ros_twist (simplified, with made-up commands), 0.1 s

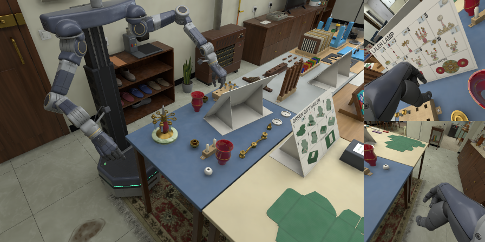R 548 -360 153, 7 40 -91, 98 -20 -1, 24, tips 15 19 124, 15 74 125, 7 44 74, -10 40 66, -21 39 59. L 534 410 155, 0 1 -100, -100 0 0, 12, tips 15 -28 124, 15 -66 126, 6 -43 74, -10 -40 66, -22 -40 59. Base. Camera 1230 -719 917, -52 58 -63, 75 66 0

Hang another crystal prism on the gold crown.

right_twist: {linear: {x: 0.000, y: 0.000, z: 0.000}, angular: {x: 0.00, y: 0.00, z: 0.00}}
right_gripper: {position: 0.024}
right_thumb: {thumb_x: 0.000, thumb_y: 0.000, thumb_z: 0.000}
right_index: {index_x: 0.000, index_y: 0.000, index_z: 0.000}
right_middle: {middle_x: 0.000, middle_y: 0.000, middle_z: 0.000}
right_ring: {ring_x: 0.000, ring_y: 0.000, ring_z: 0.000}
right_little: {little_x: 0.000, little_y: 0.000, little_z: 0.000}
left_twist: {linear: {x: -0.007, y: 0.232, z: -0.024}, angular: {x: -0.02, y: 0.01, z: 0.19}}
left_gripper: {position: 0.012}
left_thumb: {thumb_x: 0.000, thumb_y: 0.000, thumb_z: 0.000}
left_index: {index_x: 0.000, index_y: 0.000, index_z: 0.000}
left_middle: {middle_x: 0.000, middle_y: 0.000, middle_z: 0.000}
left_ring: {ring_x: 0.000, ring_y: 0.000, ring_z: 0.000}
left_little: {little_x: 0.000, little_y: 0.000, little_z: 0.000}
cmd_vel: {linear: {x: 0.000, y: 0.000}, angular: {z: 0.00}}
